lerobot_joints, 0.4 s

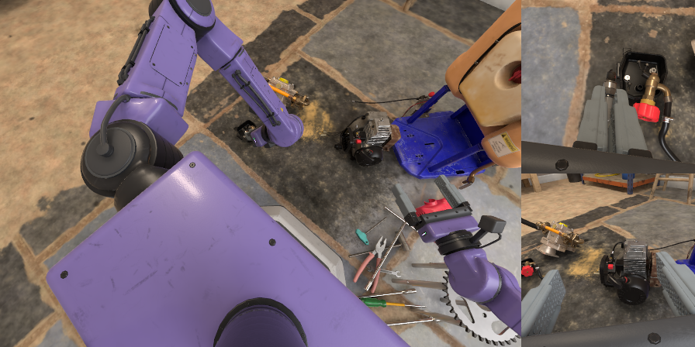R joints 112 62 30 126 107 -34 -18, 478 -114 305, 60 77 -20, 80 -59 11, 94. L joints 100 42 35 113 -82 -100 11, 376 356 138, -5 65 -76, 99 -9 -14, 9. Torso joints 116. Camera 92 40 807, 28 26 -92, 69 -73 0
{"right_j1.pos": 112.0, "right_j2.pos": 61.7, "right_j3.pos": 29.7, "right_j4.pos": 126.0, "right_j5.pos": 107.1, "right_j6.pos": -33.7, "right_j7.pos": -18.1, "right_grip.pos": 100, "left_j1.pos": 100.1, "left_j2.pos": 41.6, "left_j3.pos": 34.6, "left_j4.pos": 113.4, "left_j5.pos": -81.8, "left_j6.pos": -99.7, "left_j7.pos": 10.7, "left_grip.pos": 10, "t1.pos": 115.8}

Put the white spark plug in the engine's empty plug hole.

{"right_j1.pos": 112.1, "right_j2.pos": 61.8, "right_j3.pos": 29.7, "right_j4.pos": 126.0, "right_j5.pos": 107.1, "right_j6.pos": -33.6, "right_j7.pos": -18.1, "right_grip.pos": 100, "left_j1.pos": 105.5, "left_j2.pos": 45.8, "left_j3.pos": 47.3, "left_j4.pos": 113.3, "left_j5.pos": -75.6, "left_j6.pos": -96.8, "left_j7.pos": -34.7, "left_grip.pos": 0, "t1.pos": 115.3}
